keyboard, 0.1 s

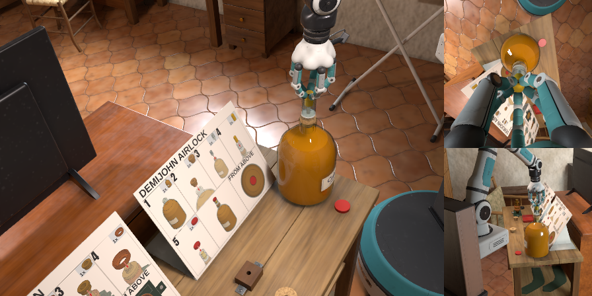R 158 666 911, -6 100 0, -34 -2 -94, 17, tips 0 -16 146, 16 -5 146, 10 14 146, -9 13 146, -15 -5 145. Base. Camera 1033, -7 68 73, 100 10 0

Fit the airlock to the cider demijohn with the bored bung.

> x14 thumb -1 -6 3 index 6 -3 4 middle 4 5 4 ring -5 5 4 little -5 -1 3
